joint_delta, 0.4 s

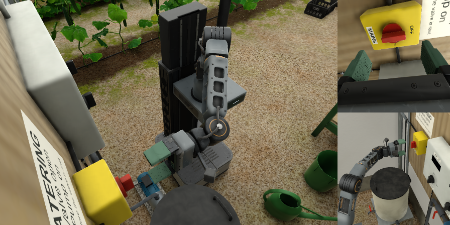R joints 40 28 80 -105 52 22, 449 -517 1252, 0 -100 0, 2 0 100, 94. Torso joints 494. Camera 679 -602 1742, -55 33 -77, 54 84 -3

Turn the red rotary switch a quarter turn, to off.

R460450575504544518500
